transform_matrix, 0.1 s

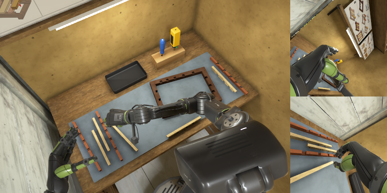R 521 -75 96, 33 -5 -94, 78 57 25, 18, tips 15 30 124, 24 64 125, 6 64 126, -10 40 66, -22 39 59. L 387 108 479, -20 -98 8, -97 21 10, 96, tips 15 12 123, 21 -106 124, 4 -106 125, -13 -107 122, -28 -104 102. Base. Camera 95 140 1078, 35 -37 -86, -80 -60 -6
right matrix: -0.523 0.784 0.334 0.521 0.821 0.569 -0.048 -0.075 -0.228 0.249 -0.941 0.096; gripper: 0.018; thumb: 0.015 0.030 0.124; index: 0.024 0.064 0.125; middle: 0.006 0.064 0.126; ring: -0.010 0.040 0.066; little: -0.022 0.039 0.059
left matrix: 0.114 -0.972 -0.204 0.387 0.063 0.212 -0.975 0.108 0.992 0.098 0.085 0.479; gripper: 0.096; thumb: 0.015 0.012 0.123; index: 0.021 -0.106 0.124; middle: 0.004 -0.106 0.125; ring: -0.013 -0.107 0.122; little: -0.028 -0.104 0.102
base: 0.000 0.000 0.000

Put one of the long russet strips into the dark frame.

right matrix: -0.647 0.711 0.274 0.536 0.731 0.681 -0.041 -0.041 -0.216 0.174 -0.961 0.096; index: 0.024 0.064 0.126; little: -0.021 0.039 0.060
left matrix: 0.112 -0.972 -0.205 0.387 0.062 0.212 -0.975 0.108 0.992 0.096 0.084 0.479
